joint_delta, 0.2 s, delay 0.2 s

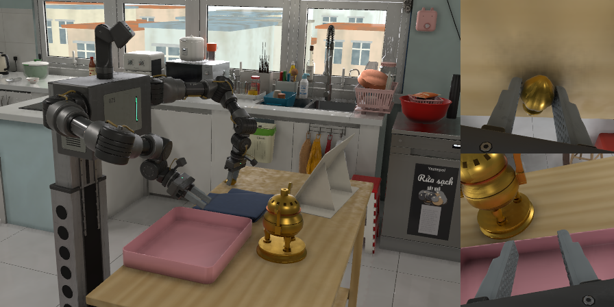R joints 87 25 -107 125 -69 -74 -10, 567 -126 192, 86 17 -49, 21 -98 2, 44. L joints 87 72 -124 102 -67 -3 -67, 320 537 18, -22 3 -97, -12 -99 0, 34. Torso joints 772. Base. Camera 1401 -1528 842, -45 85 -28, 88 47 2

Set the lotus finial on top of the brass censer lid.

R500500500500499500501500 L506504502507492500502466 B500500500
